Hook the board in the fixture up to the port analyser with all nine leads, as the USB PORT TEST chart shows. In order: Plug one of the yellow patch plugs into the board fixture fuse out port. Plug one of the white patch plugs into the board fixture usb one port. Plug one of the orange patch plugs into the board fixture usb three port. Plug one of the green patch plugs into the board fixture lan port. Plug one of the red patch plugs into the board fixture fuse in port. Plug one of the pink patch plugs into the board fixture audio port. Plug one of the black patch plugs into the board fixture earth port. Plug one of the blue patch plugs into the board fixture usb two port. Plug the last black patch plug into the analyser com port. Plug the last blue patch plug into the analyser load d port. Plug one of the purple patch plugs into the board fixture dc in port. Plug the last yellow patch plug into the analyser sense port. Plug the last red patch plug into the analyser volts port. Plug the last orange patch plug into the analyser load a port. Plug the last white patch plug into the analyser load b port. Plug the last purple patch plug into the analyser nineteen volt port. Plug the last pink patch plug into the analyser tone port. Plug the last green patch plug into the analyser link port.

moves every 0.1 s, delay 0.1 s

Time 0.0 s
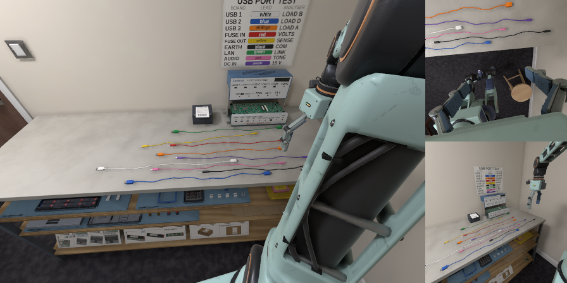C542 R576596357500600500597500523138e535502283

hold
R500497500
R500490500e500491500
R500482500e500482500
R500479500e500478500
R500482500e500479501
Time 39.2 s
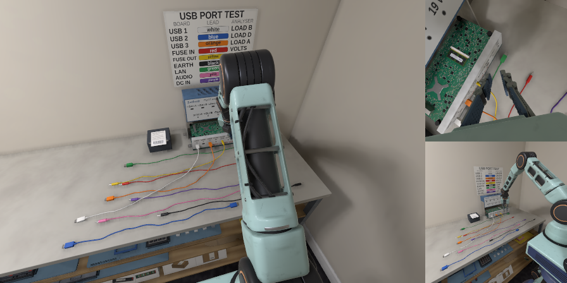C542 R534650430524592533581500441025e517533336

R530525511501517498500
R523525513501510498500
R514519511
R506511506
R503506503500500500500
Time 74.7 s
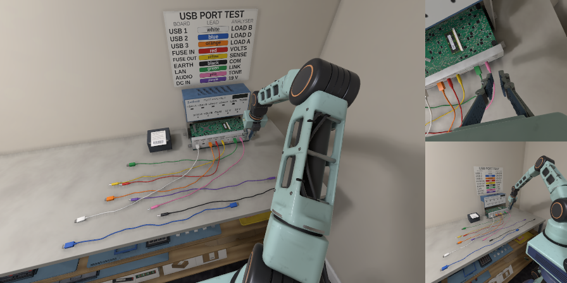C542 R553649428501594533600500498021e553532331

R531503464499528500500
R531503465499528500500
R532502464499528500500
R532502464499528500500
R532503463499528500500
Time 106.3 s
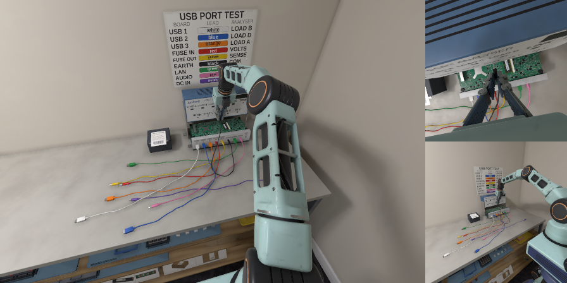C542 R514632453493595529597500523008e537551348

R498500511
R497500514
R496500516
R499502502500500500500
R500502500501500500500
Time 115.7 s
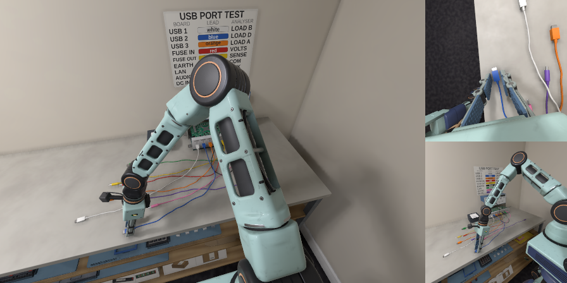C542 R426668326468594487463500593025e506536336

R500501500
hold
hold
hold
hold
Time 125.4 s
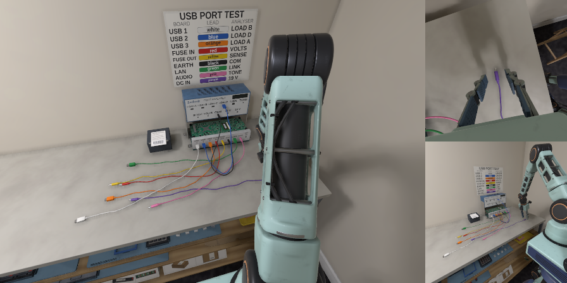C542 R572663382530595507523500403049e535525328

R498509500
R499511500500501500474
R500510500
R500507500500500500482
hold
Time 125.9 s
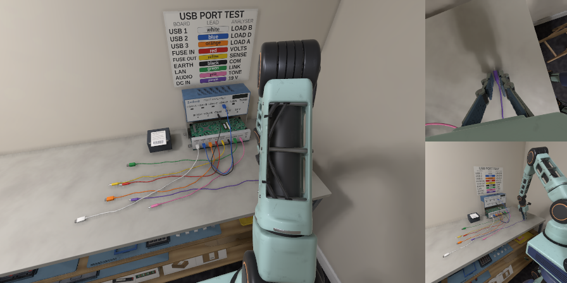C542 R572667382531595506518500402017e533528332

R500501500
hold
hold
hold
hold
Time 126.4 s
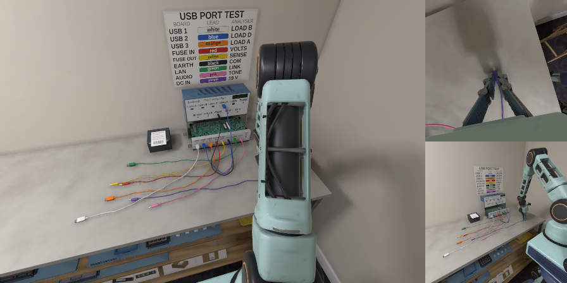C542 R572668382531595506518500402008e533528332

hold
R500485501500499500500
R499470503500497500500
R496464511500489500500
R493468520500481500500
R492480526500476500500
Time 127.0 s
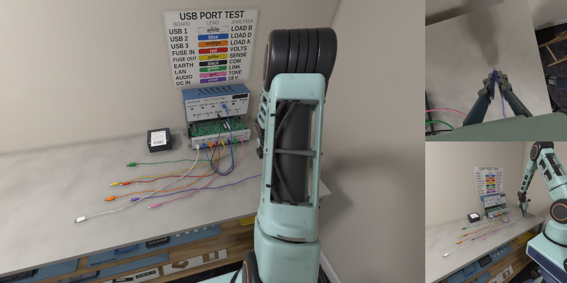C542 R570656385530595510530500405008e534522326

R492493527500475500500
R492499528500475501500e519504502
R491499528500474501500e521505502
R491499527501474500500e521506502
R490499528501474500500e521508503
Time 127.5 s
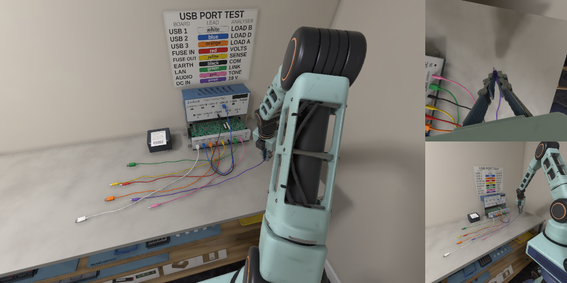C542 R566652400522595522571500429008e542522324

R491499527501474501500
R491499527500474501500
R491499527501474500500
R490499527501474500500
R490499526501474500500
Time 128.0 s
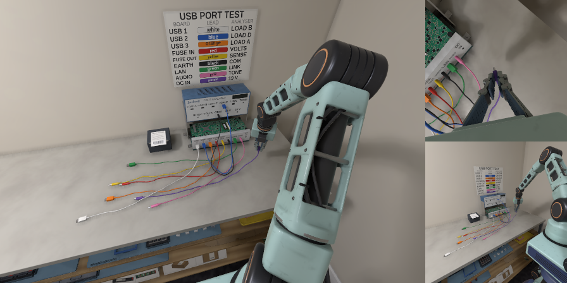C542 R560652416508595530597500476008e557530327

R491499527500474501500
R490503530500474501500
R489508532501475500500
R490515530501482500500
R493518524501490500500
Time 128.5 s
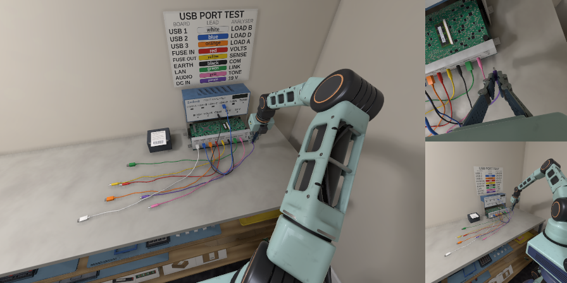C542 R555654431494595530598501517008e567543333

R495516517
R497511510
R498505506
R499501506
R499499504
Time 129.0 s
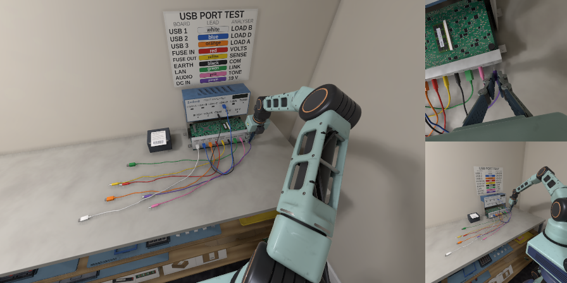C542 R554660438492595530597500523008e567553339

R499500502
hold
R500500501
hold
R500500500
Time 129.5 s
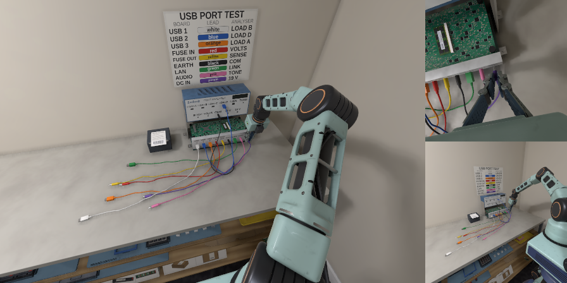C542 R553660439493595530597500523008e566554340

hold
hold
hold
hold
R500499501
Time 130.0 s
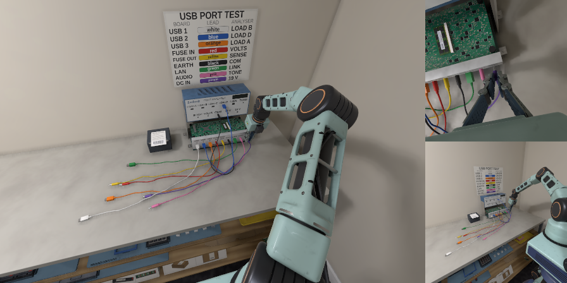C542 R553660439493595530597500523008e566554340

R500499502
R499500503
R499500505
R499500506
R499500507501500500500
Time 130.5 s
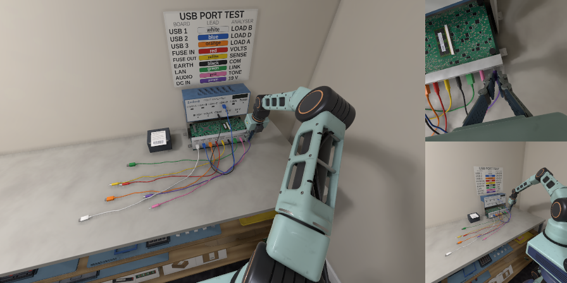C542 R553660441492595530597501523008e566555341

R498499508
R498499509502500500500
R498499511
R498499511503500501500
hold
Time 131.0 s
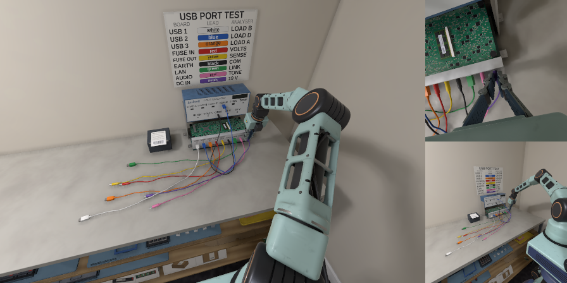C542 R553660443492595530597501523008e565557343

hold
hold
R499499502502500500500
R500500498501500499500
R501500498
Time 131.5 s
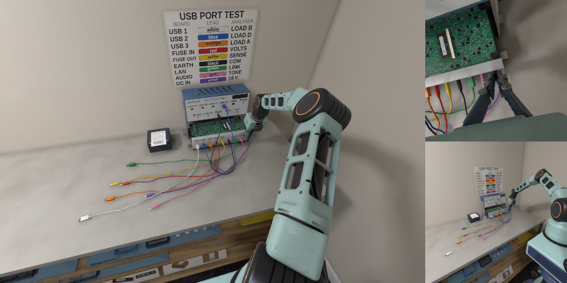C542 R553660442492595531597501523008e565557342

hold
hold
R501500498499500500510
R501500498499500500509
hold
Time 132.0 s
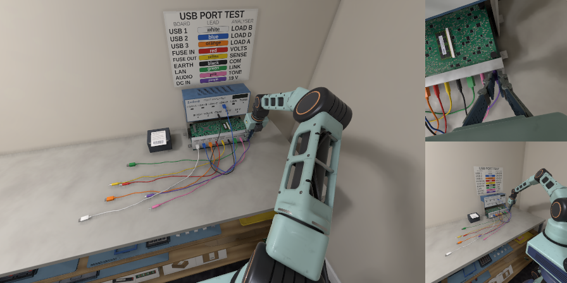C542 R553660442493595530597500523014e565556342

hold
R498492498e504496496
R497477494500499500500e505485490
R489463488500496500500
R474456482500492500500
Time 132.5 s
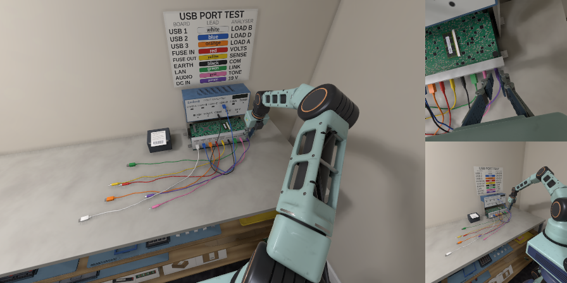C542 R552653440492595531597500524018e566553340

R460456479500488500532
R453460479499486500500
R448465479499485501500
R445471478499484501500
R443480477499483500500e490488494
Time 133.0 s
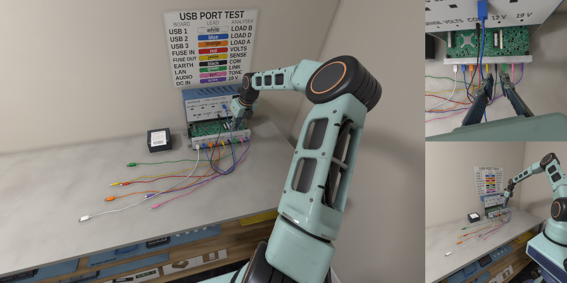C542 R528632429485595528588500547018e562536331

R441490477499483500500
R439499476499482500500
R439505476499482501500
R440509476500482501500
R440512476500482501500e484507512
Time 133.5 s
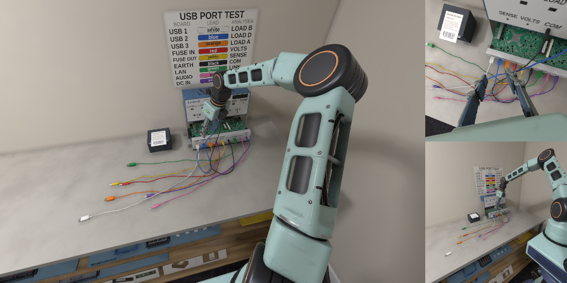C542 R496629417477595521568500573050e554532331

R440513476500483500500e482510514
R440515476500483500500
R440515476500483501500
R441515475499482501500
R441515475499482500500
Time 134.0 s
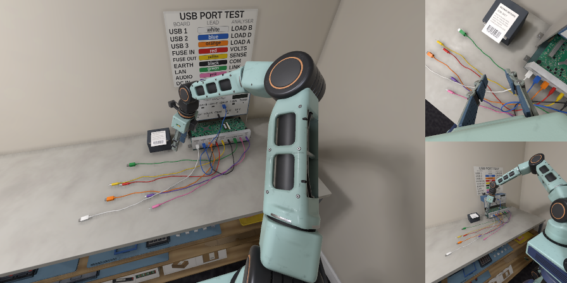C542 R463637404471595513541500591050e542536338

R441515476500483500500
R440515476501483500500e467521514
R442515476501483501500
R441515476500483501500
R440514476500482501500
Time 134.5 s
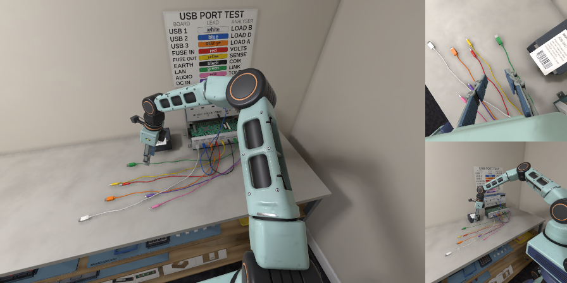C542 R430645391469595502509501600050e524547346

R441516476500483500500
R443519477500484500500
R449522479501487501500
R461525484501492501500
R474522489501496501500
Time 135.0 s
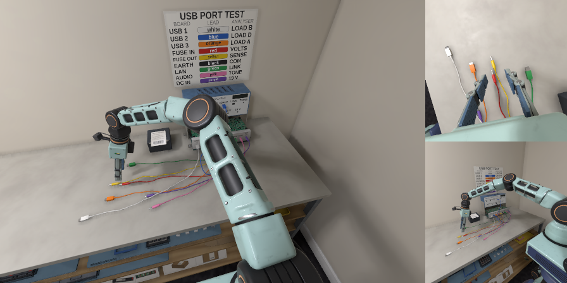C542 R400655379470595493480501598050e498563347

R484518494e487516499
R492512498
R497506499500500501500
R498502500
hold
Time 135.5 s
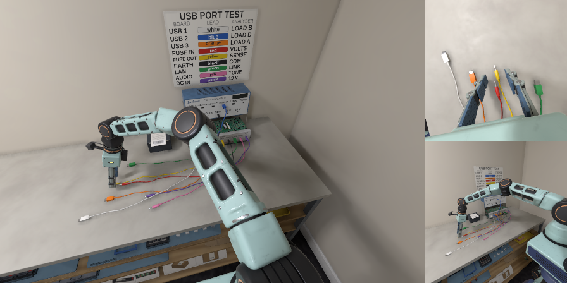C542 R393663377470595492477501597050e491571347

hold
hold
R500501500500500500467
R498502500500499500500
R496504499501499500500
R496504499501499500500
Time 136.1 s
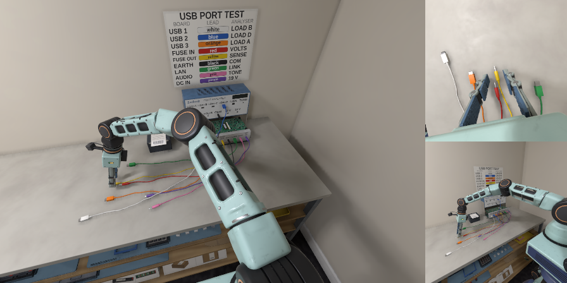C542 R393663377470595492477500597033e490572347

R498505500
R500506501
R500506500
R500505500
R500505500
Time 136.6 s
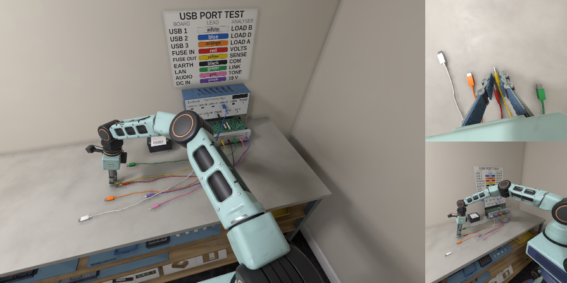C542 R392667377470595493476500597017e489574346

R500506500
R500506500
R500506500
R500500500
hold
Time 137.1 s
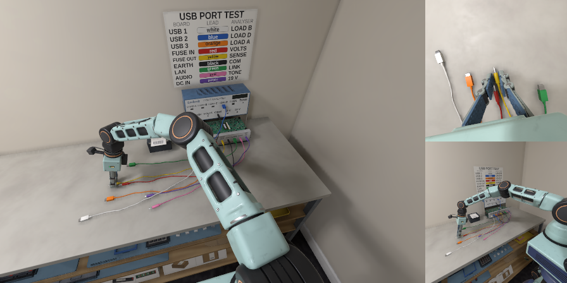C542 R392668377470595493476500597017e488575347

hold
hold
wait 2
R502500501
R503500501
R504500501
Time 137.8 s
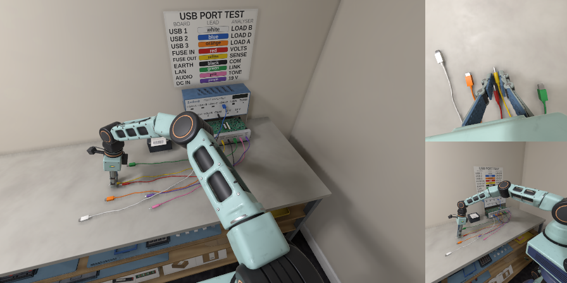C542 R392668377470595493476500597017e489574346

R504500501500500500483
hold
hold
hold
hold
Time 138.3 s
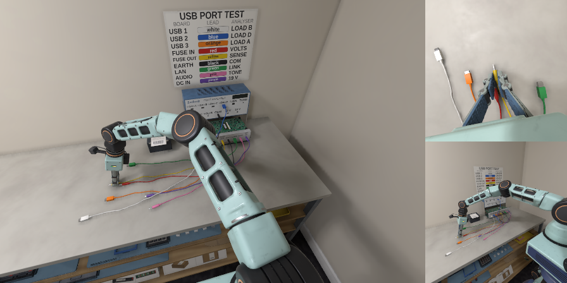C542 R394668377470595493476500597009e490574347

hold
hold
hold
R501484501
R505467503500502500500
R519457512500509500500
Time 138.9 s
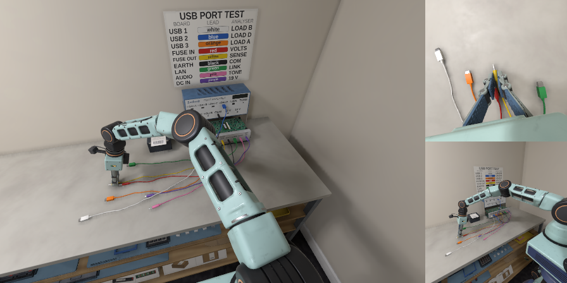C542 R394664377470595493477500597008e492569346

R534460522499516500500
R545468530499521500500
R552478534499524500500e540470500
R553483535499526500500e538474498
R554484536499526499500e533476495
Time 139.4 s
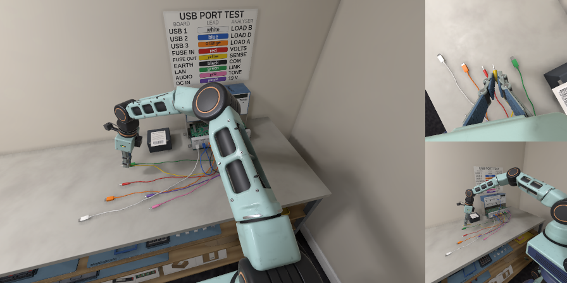C542 R413647389468595503507500600008e507554347

R554483535500526499500e528476492
R554483535500526499500
R554483535500526500500
R554483536500526500500
R553484535499525499500
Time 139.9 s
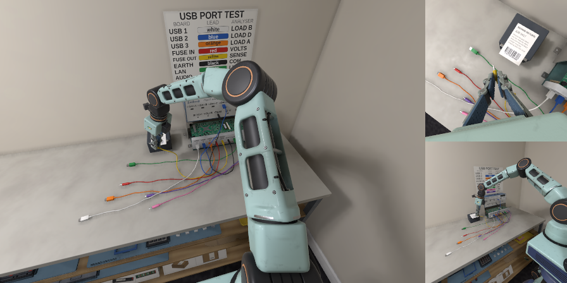C542 R442638408473595517554500584008e523541342

R553484535499525499500
R554484535500526499500e512493495
R555483535501526500500
R554486536500526500500
R548491537500524499500
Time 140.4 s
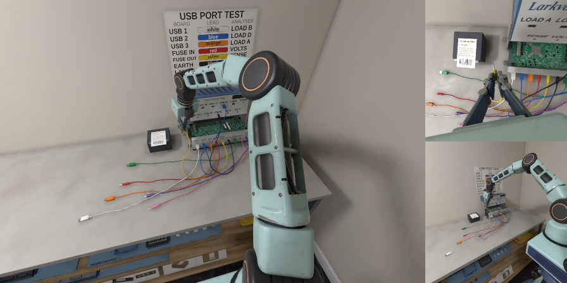C542 R472629427484595527587501549008e530536339

R534503535500517499500
R517514528500510499500
R505516520501505499500
R499511512
R498505507
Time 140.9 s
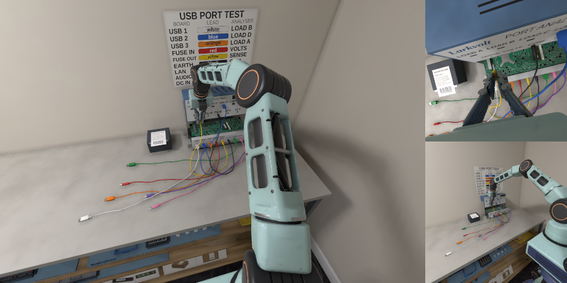C542 R488631442493595529597501523008e529544344

R498502506
R498501504
R498500502
hold
R500500500
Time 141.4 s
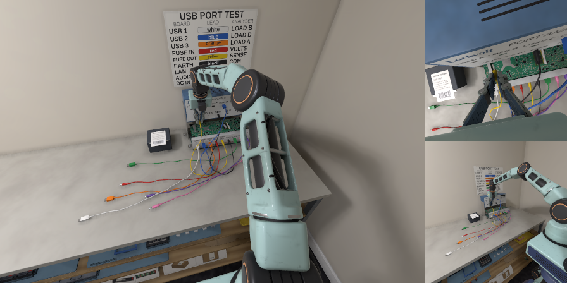C542 R487632446493595530597500523008e527547346

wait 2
R500500501
R500499503
R499499505
R499499506
R499500505
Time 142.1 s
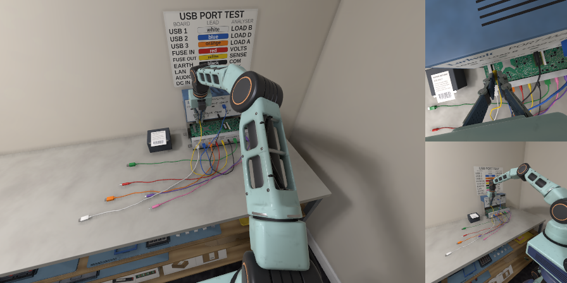C542 R487632447493595530597500523008e526549347

R499501505
R499501506
R498501507
R498501508
R498501508501500500500
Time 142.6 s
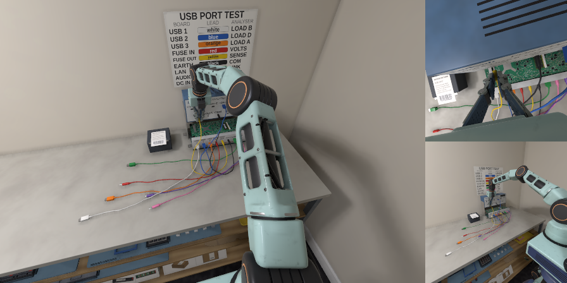C542 R487632450493595530597500523008e524552349

R498500508502500500500
R498500510
R498500511502500501500
R498500511
hold
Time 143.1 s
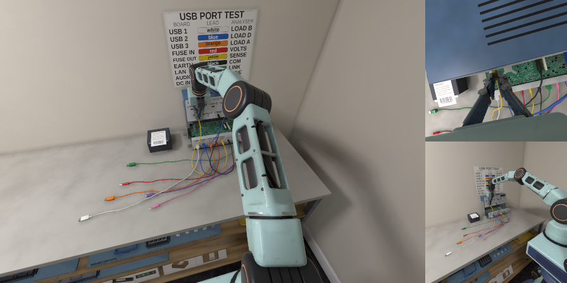C542 R486632452493595530597500523008e523555350

hold
R500500503
R501500499501500500500
R501500498
hold
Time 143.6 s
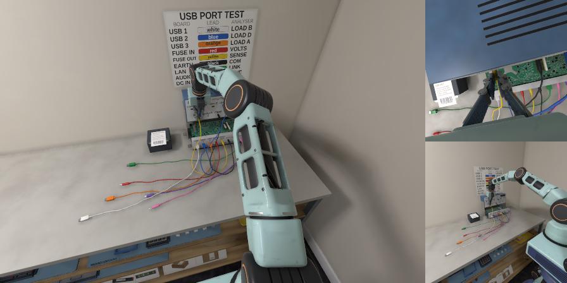C542 R486632451493595530597500523008e523553349

hold
R501500499499500500510
R501500499499500500509
hold
hold
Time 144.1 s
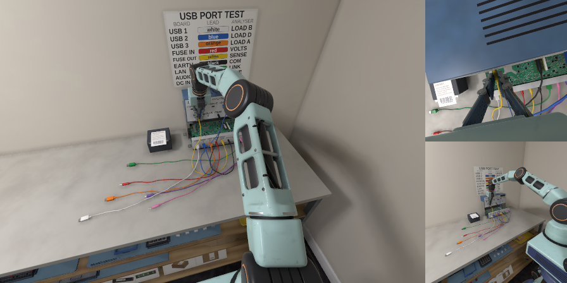C542 R486632451493595530597500523015e523554349

R499498499
R498486493500498500500
R493475485500495500500
R479481472500487500500e511475487
R462498460500478500532
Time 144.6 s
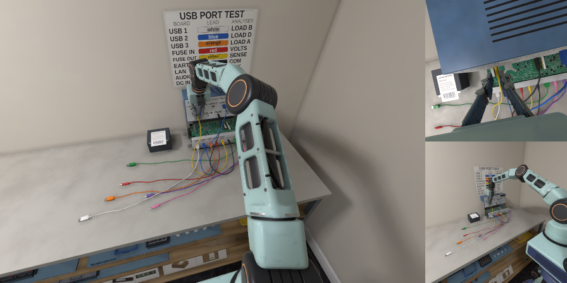C542 R484625447491595530596500529018e526546346

R453511456500472500500
R452517456500471500500
R453520458499472500500
R452520458499472500500
R452520458499472500500e495510506
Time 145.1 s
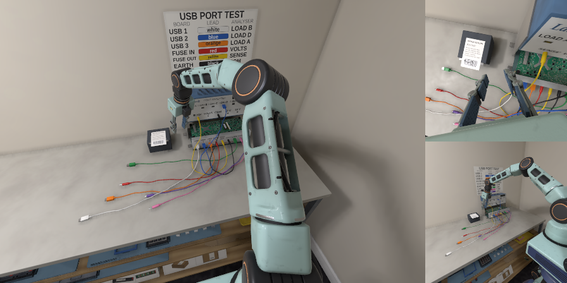C542 R459632423478595522569499572050e526541343

R452520456499472501500
R453520457499472501500
R453520458500472500500
R452521457500471500500
R454520458500472500500
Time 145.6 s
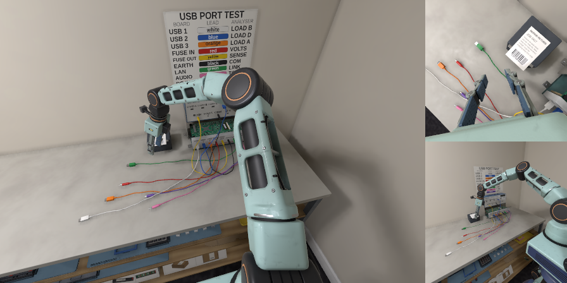C542 R435642403471595509528500596050e520547346

R454522458499473501500
R455524459499475501500e472528506
R463527466500482500500e475526504
R474526475501490500500
R484521485500495501500
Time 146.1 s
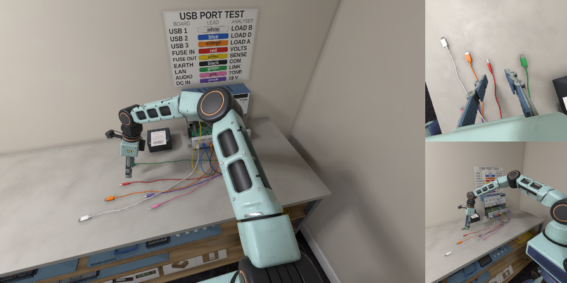C542 R411655381470595494482501598050e506560349

R491516492
R496510496
R498504498
hold
hold
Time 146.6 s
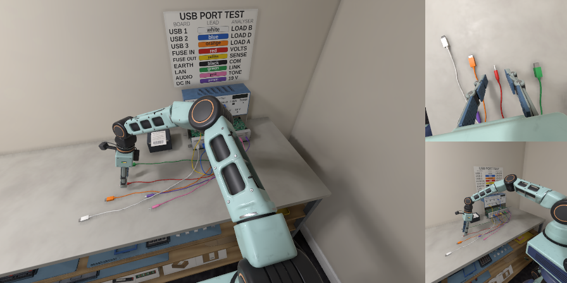C542 R406663377470595493477500597050e501565349

hold
R500503500500500500470
R500506500500499500500
R500510500
R500512500500500500474
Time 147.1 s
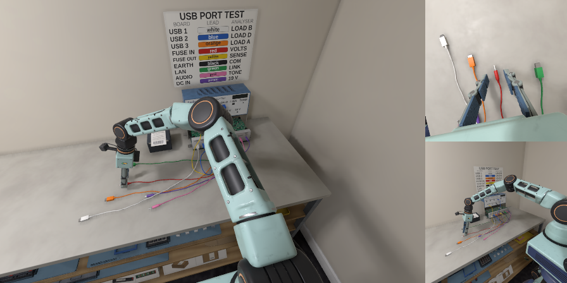C542 R406665377470595492477500597037e501566349

R500510500
R500506500501500500482
R500503500
hold
hold
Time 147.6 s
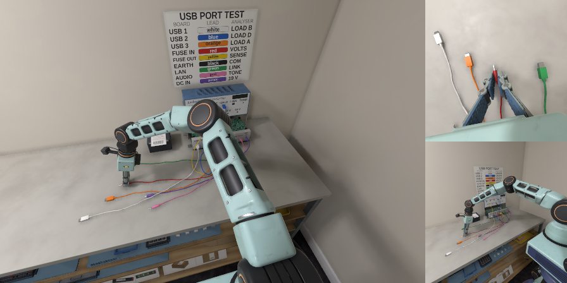C542 R405668377470595493477500597009e500568350

hold
hold
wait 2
R502485501
R505469503499502500500
R516459511499508500500
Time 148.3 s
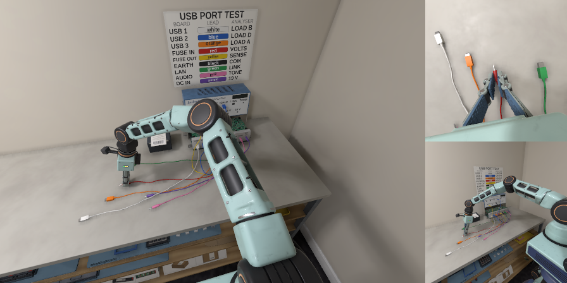C542 R406666377470595493477500597008e501566349

R528460520500513500500
R539469528500518500500
R546479531499522500500e535477496
R549484533499523500500
R549484534499523500500
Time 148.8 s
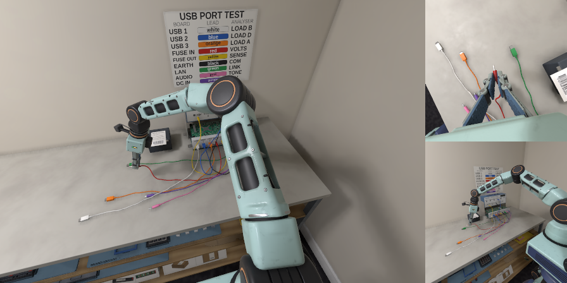C542 R422648388469595502504500600008e516550347

R548484534500523500500
R549486534500523499500
R549486533500523499500
R549485534500522499500e518488492
R549485533500522500500
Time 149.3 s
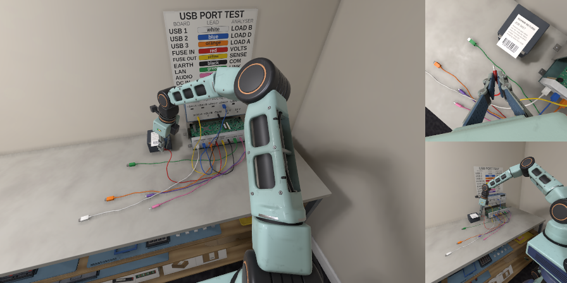C542 R450640406472595514547500588008e529540341

R549485534500523500500
R549485534500524499500
R549484533500523499500
R549485533500523500500
R550485534500523500500e507502500
